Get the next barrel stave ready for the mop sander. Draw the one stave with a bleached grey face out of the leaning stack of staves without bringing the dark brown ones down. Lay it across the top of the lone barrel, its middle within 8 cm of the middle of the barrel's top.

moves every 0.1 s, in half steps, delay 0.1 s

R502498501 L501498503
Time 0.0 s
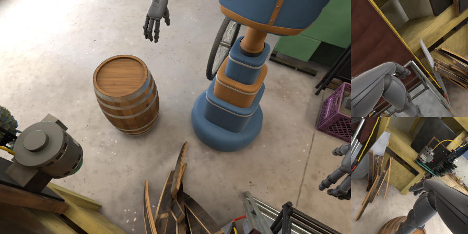C560 R479652446500600500449500414096t517487622i529606624m506607625r482607621e500607544 L604646291500600500551500586096t517513622i529394624m506393625r482393621e652616377

R502502501 L501502503
R501512503e504518497 L502512501e502512496
R501524503e505534498 L502524501e505526496
R502536501e506544496 L501538503e505538496
R502546501e508548497 L502546501e503542499
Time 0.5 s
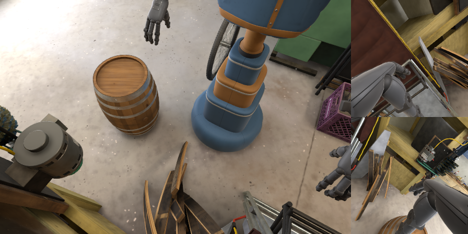C560 R479656446500600500449500414096t517487622i529606624m506607625r482607621e501611544 L604651291500600500551500586096t517513622i529394623m506393625r482393621e652619377

R501550503e508548497 L502548501e503544499
R501546503e506546496 L502544501e504542497
R501540503e504544497 L501540503e504540497
R502538501e502542496 L501538503e504540497
R502536501e502542496 L501538503e502540496
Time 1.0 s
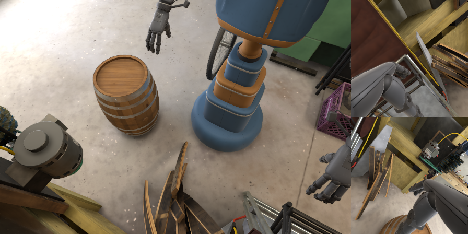C560 R479669446500600500449500414096t517487622i529606623m506607625r482607621e503624544 L604664291500600500551500586096t517513622i529394624m506393625r482393621e654631376

R502536501e502542496 L502538501e502540496
R501536503e502542496 L502536501e502540496
R501538503e502542496 L501536503e502542496
R502536501e502542496 L501536503e502542496
R500536500e502542496 L501538503e503540495
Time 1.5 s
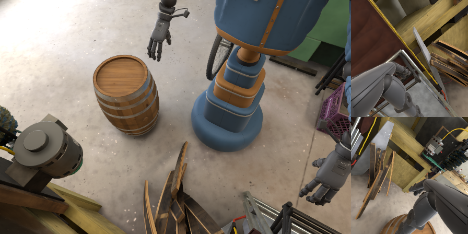C560 R479680446500600500449500414096t517487622i529606623m506607625r482607621e504635544 L604675291500600500551500586096t517513622i529394623m506393625r482393621e655642376

R499536502e504542497 L502534501e505540496
R501530503e501540498 L502526501e505538494
R503516504e501530498 L502512501e505526491
hold
hold
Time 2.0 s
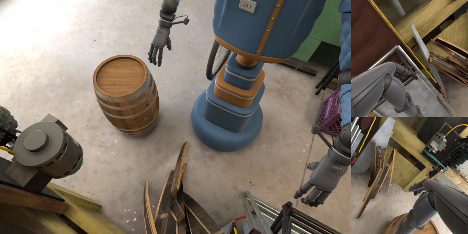C560 R479688446500600500449500414096t517487622i529606623m506607625r482607621e505645543 L604683291500600500551500586096t517513622i529394623m506393625r482393621e656653375

hold
hold
hold
R501516471497508489500t500504501i500496501m500496500r500496500 L516498526
R501536442491518478500t500509502i499491501m500490500r501490500 L530498551
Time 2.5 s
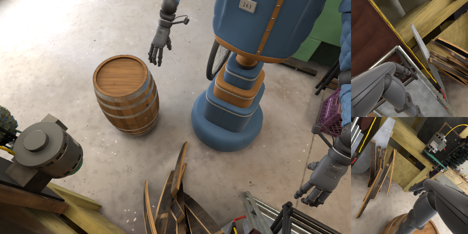C560 R479688445501600500449501414096t517487622i529606624m506607625r482607621e505645543 L604682291500600500551500586096t517513622i529394623m506393625r482393621e656653374

R501542428490522472500t500505501i500498500m500498500r501494500 L537500559
R503542428490522470500t500517503i499491502m500494500r500495500 L535498559
R503542428490522470500t500503500i500497500m500496500 L533498558
R502544429490522470500t500509501i500493501m500496500 L533498558
R502542429490524472500t500495499i500502499 L533498555
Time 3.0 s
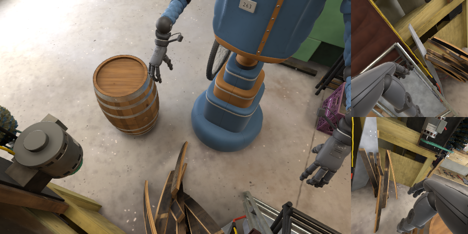C560 R480700425527596489434510426078t517501625i528595625m506597625r483597621e506659525 L613683307500600500551500586096t517513622i529394623m506393625r482393621e669657386

R502542429490524472500i500502499 L529498549
R503542432490522472500t500495499 L517498529
R503542432490524472500 L505498512
R503542432490524472500
R503542432490524472500
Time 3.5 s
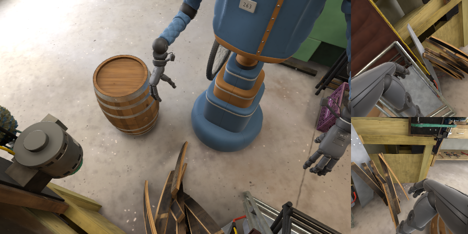C560 R482712404548583472423524441083t517497624i528596624m506597625r483597621e511668505 L618683315500600500551500586096t517513622i529394623m506393625r482393621e676658394

R504540435491524473500
R504540435491524473500e504504435
R506542436490524472500e486496444
R505542437490524472500e477492448
R504540439491524473500e474490446
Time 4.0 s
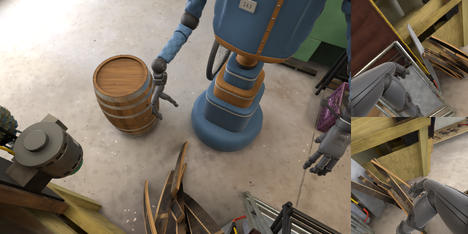C560 R483724385560565453421541455083t517497624i528596624m506597625r483597621e512670487 L618683315500600500551500586096t517513622i529394623m506393625r482393621e676658394

R505540437493522474500e475486440
R504538439495516484500e477482432
R503534445496508494500
R502518470
hold
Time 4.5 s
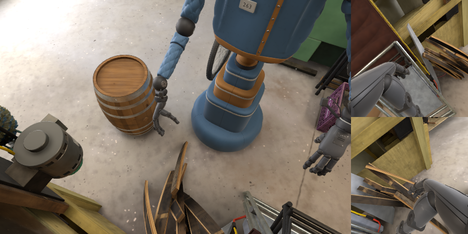C560 R485734368563552441423552463083t517497624i528596624m506597625r483597621e506666470 L618683315500600500551500586096t517513622i529394623m506393625r482393621e676658394

hold
hold
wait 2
R498498504 L501496503
hold
hold
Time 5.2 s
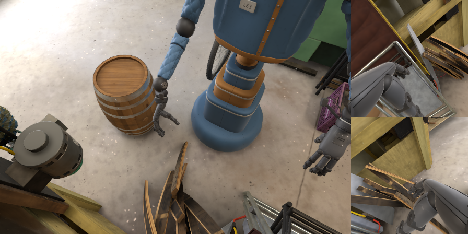C560 R485734368562552442423552464083t517497624i528596624m506597625r483597621e506665469 L618683315500600500551500586096t517513622i529394623m506393625r482393621e676658394

hold
R502498501 L501498503
R501504503e502506496 L501504503e499506497
R501510503501500498500e502516496 L499510502e502512496
R501518503e501524498 L499518502e503518495
R500524500e501530498 L499524502e503524495
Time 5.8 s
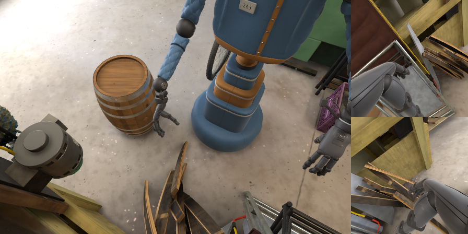C560 R485736368563552442423552464083t517497624i528596624m506597625r483597621e507667469 L618684315500600500551500586096t517513622i529394623m506393625r482393621e676659394

R501530503e503536499 L501530503e503530495
R501536503e503542499 L501534503e503536495
R501542503e502544496 L501540503e503538495
R500546500e501544494 L499548502e502540496
R500548500e499544493 L500550500500500500500e501540498
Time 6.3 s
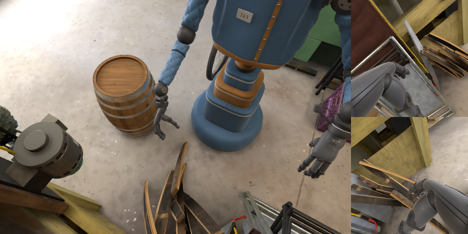C560 R485746368563552442423553464083t517497624i528596624m506597625r483597621e507678469 L618694315500600500551500586096t517513622i529394623m506393625r482393621e678668393

R499546502e500544496 L501546503e502540496
R501540503e500546500 L501538503e502540496
R502536501e502546501 L499534502e501540494
R501536503e500546500 L499536502e501540494
R501538503e500544500 L501538503e502538496
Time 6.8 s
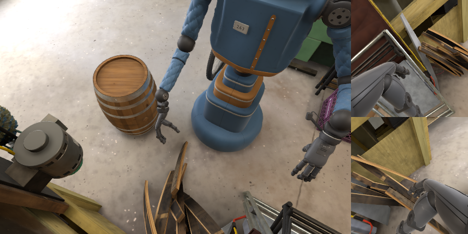C560 R485759368563552442423552464083t517497624i528596624m506597625r483597621e508690468 L618707315500600500551500586096t517513622i529394623m506393625r482393621e679679393

R499536502e500544500 L501536503e503538495
R501538503e498546499 L502538501e501538494
R501542503e499544497 L502542501e500540496
R499540502e499544497 L499538502e500538496
R500534500500500500500e498544499 L499534502500500500500e501538494
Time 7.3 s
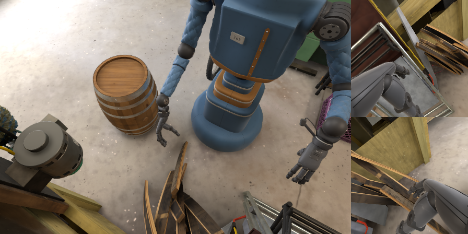C560 R485771368563552442423553464083t517497624i528596624m506597625r483597621e508703469 L618719315500600500551500586096t517513622i529394623m506393625r482393621e680690393

R502536501e500544500 L501534503e501538494
R502540501e499544497 L501540503e500538496
R501540503e499544497 L499540502e501538494
R499536502e500544500 L499538502e501538494
R499536502e500544500 L501536503e501538494
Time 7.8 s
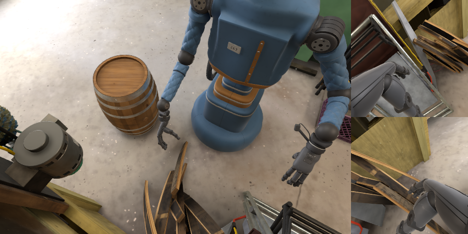C560 R485782368563552442423553464083t517497624i528596624m506597625r483597621e508715470 L618730315500600501551499586096t517513622i529394623m506393625r482393621e680700392

R502536501e500544500 L501536503e501538494
R502540501e498544499 L502538501e501538494
R499540502e498544499 L502540501e501538494
R499536502e500544500 L499538502e501538494
R501538503e501544498 L499538502e501538494
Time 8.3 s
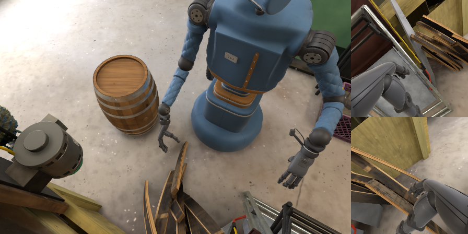C560 R485793368563552442423553464083t517497624i528596624m506597625r483597621e508728470 L618741315500600501551499586096t517513622i529394623m506393625r482393621e681710392

R502538501e499544497 L501536503e501536494
R500538500e499544497 L501538503e500536496
R499538502e497544496 L499538502e500538496
R502538501e498544499 L499540502e500538496
R500538500e498544499 L501538503e500536496
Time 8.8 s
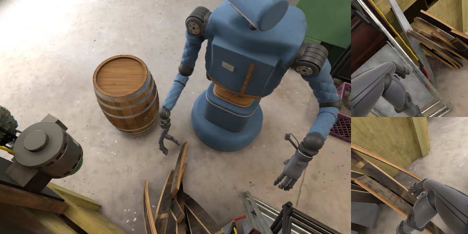C560 R485804368563552442423553464083t517497624i528596624m506597625r483597621e508740471 L618752315500600501551499586096t517513622i529394623m506393625r482393621e682720391

R500538500e499544497 L501536503e500536496
R499538502e499542497 L500538500e500536496
R499536502e498542499 L500536500e500534496
R502536501e498542499 L501536503e500534496
R500538500e499542497 L501538503e500536496
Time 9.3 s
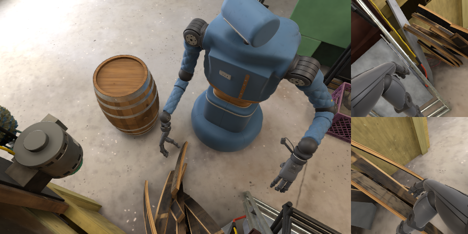C560 R485816368563552442423553464083t517497624i528596624m506597625r483597621e508752471 L618764315500600501551499586096t517513622i529394623m506393625r482393621e683730391

R499538502e499542497 L501538503e500536496
R500536500e499542497 L499538502e499534497
R502536501e499540497 L499536502e499534497
R500532500e499540497 L501532503e500532496
R500528500e500540500 L502526501e501530494
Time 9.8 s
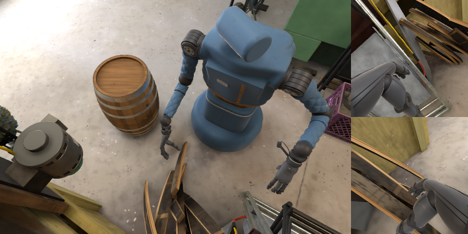C560 R485826368563552442423553464083t517497624i528596624m506597625r483597621e508764471 L618775315500600501551499586096t517513622i529394623m506393625r482393621e683739392

R500520500e500534500 L500518500e501524494
R500512500e500522500 L500512500e501516494
R498504499497500501500e499512497 L501506503e502508496
L501502503e501502498
Le499502497
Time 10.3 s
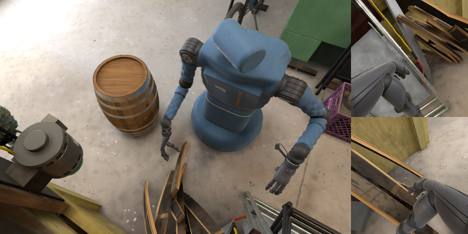C560 R485832368562552442423552464083t517497624i528596624m506597625r483597621e509771472 L618780315500600500551500586096t517513622i529394623m506393625r482393621e684745391

hold
hold
hold
R523514481e493502483
R545532460e489504469
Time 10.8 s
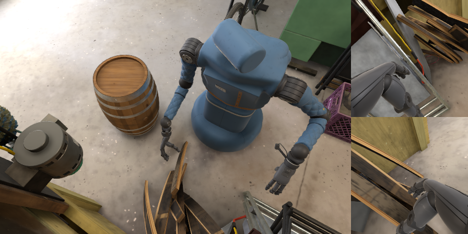C560 R485832368562552442423552463083t517497624i528596624m506597625r483597621e509771472 L618780315500600500551500586096t517513622i529394623m506393625r482393621e684745391

R553540453e487504460
R550536456e488504458
R541530465e491502461 L499498502497500501500
R532524473t500502500i500496500m500497500r500498500e492502467
R520514483t500508500i499490500m500492500r501492500 L501496503500500500500
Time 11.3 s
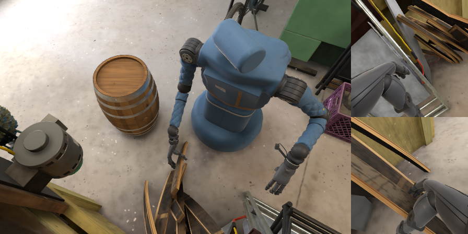C560 R497841357562552442423552463083t517497624i528596624m506597625r483597621e506772462 L618780315500600500551500586096t517513622i529394623m506393625r482393621e684745392

R512508490t500511500i499487500m500488500r501488500 L502496501
R507504495t500510500i499487500m500488500r501489500
R504500497t500510500i499487500m500488500r501488500
R500496500t500510500i499488500m500488500r501488500
R497492501t500509500i499488500m500488500r501488500
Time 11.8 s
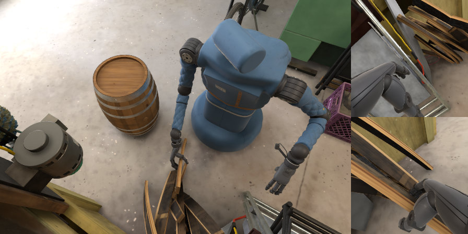C560 R500844354562552442423552463053t517510624i526579625m506581625r484582621e506772459 L618780315500600500551500586096t517513622i529394623m506393625r482393621e684745392

R494490504t500509500i500496500m500488500r501488500
R491488504t500510500i500502500m500495500r500501500
R489484503t500503500i500499500m500499500r500499500
R488476505t500507498i499492499m500497499r500498499e481496511
R486468506t500502500i500498500m500498500r500497500e471494517
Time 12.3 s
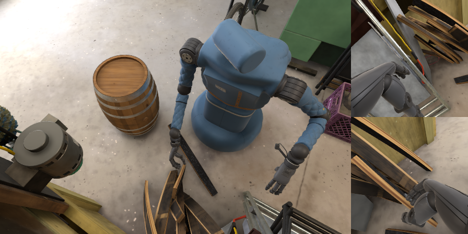C560 R499842354562552442423552464029t517523624i526571625m506568625r485572621e506772460 L618780315500600500551500586096t517513622i529394623m506393625r482393621e684745391

R483460507t500502500i500501500m500499500r500496500
R480450508t501512497i500495499m500497499
R476442508t500501500i500499500m500499500
R477442506t500504499i500498499m500498499
R478450507t501510497i500495499m500497499
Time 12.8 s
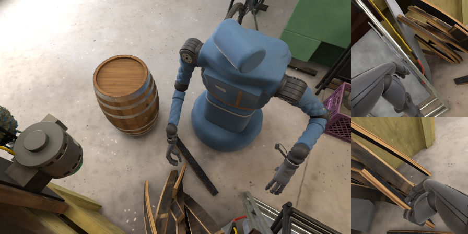C560 R493830356562552442423552464015t517532622i525564624m506564624r486566621e501771466 L618780315500600500551500586096t517513622i529394623m506393625r482393621e684745392

R488470505t500499500i500500501m500500501
R496488503t500503500i500498500m500499500
Rt499492503i500503501m500503501
hold
hold
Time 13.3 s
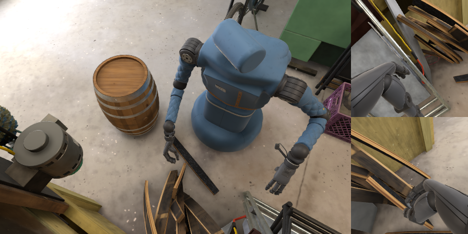C560 R490824356562552442423552464013t517534622i525563624m506564624r486566621e499770468 L618780315500600500551500586096t517513622i529394623m506393625r482393621e684745392

hold
R500498500t500499500
R501496498
hold
hold
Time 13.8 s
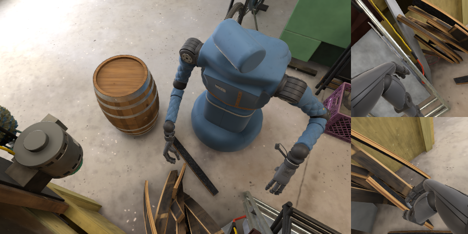C560 R490824356562552442423552464020t517529624i525565625m506566625r486566621e499770468 L618780315500600500551500586096t517513622i529394623m506393625r482393621e684745392

R499498502
hold
hold
R495518531504498505500t500495500i500505500m500505500r500505500
R489538562508494511500t500489500i501511500m500510500r499510500
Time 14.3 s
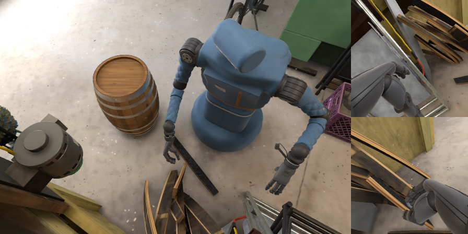C560 R490823356562552442423552464020t517529624i525565625m506566625r486566621e499770468 L618780315500600500551500586096t517513622i529394623m506393625r482393621e684745392

R487550579511490514500t500485500i501515500m500515500r499511500
R486554585511490517500t500483500i502517500m500516500r499513500
R487558588514488521500t500483500i501516500m500516500r499514500
R487558588516488522500r499513500
R489558587517486524500
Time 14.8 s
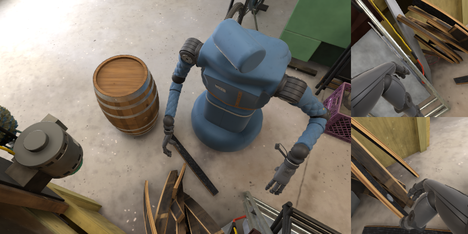C560 R487838377558566453419544462062t517508624i527587625m506586625r484583621e497767480 L618780315500600500551500586096t517513622i529394623m506393625r482393621e684745392

R490558585519486525500e502490530
R489554582520486526500
R490552580519484528500
R493548575519484528500
R492548572522484527500
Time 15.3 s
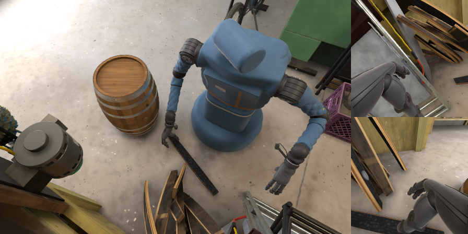C560 R483855401545586474415531457073t517502624i528591625m506591625r483591621e499765489 L618780315500600500551500586096t517513622i529394623m506393625r482393621e684745391

R491546570521484529500
R493546566521484529500
R494548560521484529500
R495550554519486528500
R497554546520486526500
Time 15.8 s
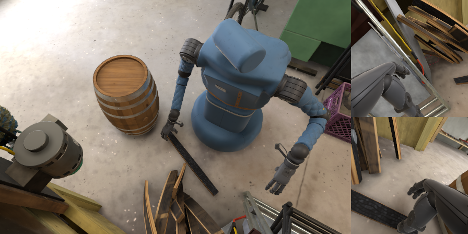C560 R480869420522598498416518449073t517502624i528591625m506592625r483591621e508766490 L618780315500600500551500586096t517513622i529394623m506393625r482393621e684745391

R497558537520486526500e538520448
R497560523511490517500e526520437
R499554515
R501530507502500501500
R502508501
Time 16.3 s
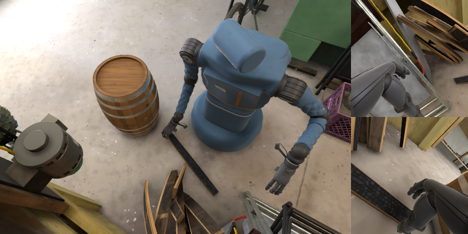C560 R479885430505599511419510442073t517502624i528591625m506592625r483591621e517770476 L618780315500600500551500586096t517513622i529394623m506393625r482393621e684745391

R498498499500500500500
hold
hold
R495510506501500503500
R490520511500500504500e492506467
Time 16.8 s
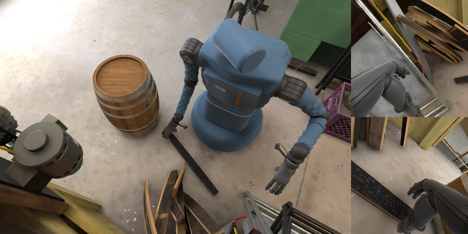C560 R479886430505599512419511443073t517502624i528591625m506592625r483591621e517771475 L618780315500600500551500586096t517513622i529394623m506393625r482393621e684745391

R494524508e481506463
R497526505500498500500e468506461
R504528500e452504453
R505526498e449502442
R497518501t500499500e459500432
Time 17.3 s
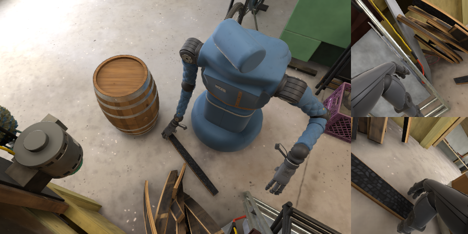C560 R478894431504599512419510442073t517502624i528591625m506592625r483591621e511772465 L618780315500600500551500586096t517513622i529394623m506393625r482393621e684745391

R497508505500504500500t501500500i500499500r500499500e476498447
R504500509498506499500t500506500i500496500m500498499r500497500e494498477
R513500514498508499500t500501500i500498500m500497500r500498500e506500496
R522502514498510499500t500501500i500498500m500499500r500497500
R524500515498512499500t500510500i500494500m500496500r500497500
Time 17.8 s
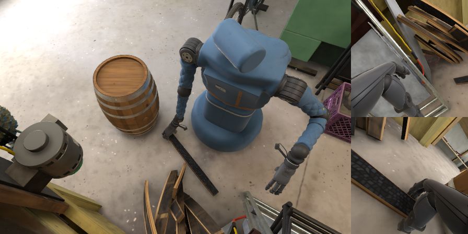C560 R479897433504599511417509445068t517504624i527589625m506590624r484589621e506772455 L618780315500600500551500586096t517513622i529394623m506393625r482393621e684745391

R526500515498512499500t501523499i499487500m500493500r500497500
R528500519498512499500t501522498i499487499m500493499r500496500
R528500515496512498500t500494500i500503500m500499500r500499500
R530500516496512498500t500489500
R527498514498512499500t500489499i500503500
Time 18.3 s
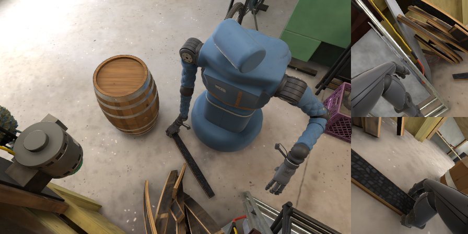C560 R487898437506599509412509454050t517516624i527583625m506583624r484585621e510772457 L618780315500600500551500586096t517513622i529394623m506393625r482393621e684745391

R525498513498512499500t500496499m500501500
R523498512498510499500
R516498508500506500500t500501500i500499500
hold
hold
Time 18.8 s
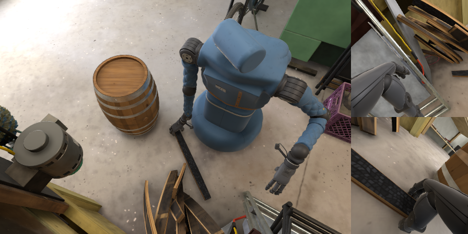C560 R493898441507599507408509463062t517507623i527586625m506585624r484585621e514773458 L618780315500600500551500586096t517513622i529394623m506393625r482393621e684745391

Rt500501500
Rt500502500
Rr500496500
Rt500510500i500495500m500497500
Rt500503500i500497500r500498500
Rt500507500i500496500r500499500
Rt500509500i500495500m500497500r500495500
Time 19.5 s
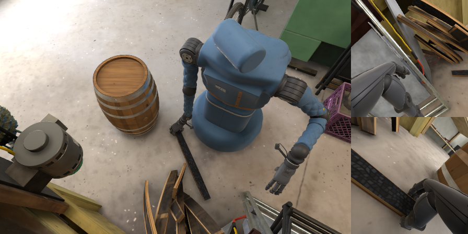C560 R493898440507599507408509463052t517513623i527582625m506583624r484582621e514773458 L618780315500600500551500586096t517513622i529394623m506393625r482393621e684745391

Rt500508500
Rt501515498i499490499m500495499
Rt502526494i499484498m500493499r500496499
Rt503530492i499482497m500492498r500495499
Rt503532491i498480496m500490498
hold
Rt503529493i499481497
Rt503527494i499484498m500491499r500496500
Rt502524495i499485498m500493499
Rt502521496i499487498r500497500
Rt502519497i499488499m500494499
R503498499t502517497i499489499m500495499e490500497
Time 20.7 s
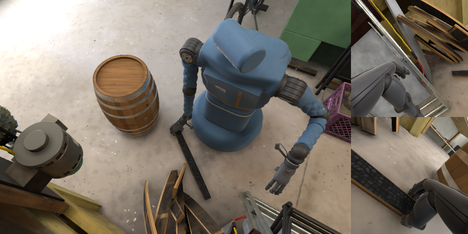C560 R493898441507599507408509463047t517516624i527580625m506580624r485579621e514773458 L618780315500600500551500586096t517513622i529394623m506393625r482393621e684745391

Re488500496
Rt502520496i499488498m500494499
R502494505t502522496i499487498
R501486503502502501500t502523495i499486498m500493499
R504482502
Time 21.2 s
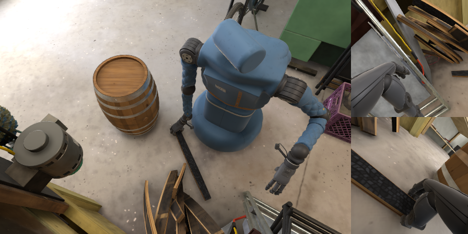C560 R493898440507600507408509463047t517516624i527580625m506580624r485579621e512773460 L618780315500600500551500586096t517513622i529394623m506393625r482393621e684745391

R504478500504500500500
R504474500506500501500
R507470499505502503500
R509464500505502503500
R510458498506502501500
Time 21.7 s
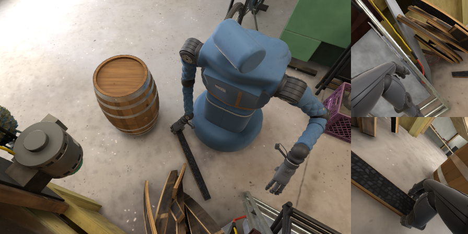C560 R495891441505599512407509465047t517516624i527580625m506580625r485579621e512771474 L618780315500600500551500586096t517513622i529394623m506393625r482393621e684745391

R511450497508502502500
R513446496510502503500
R509462496
Rt503522496i499487498m500494499
R500496500
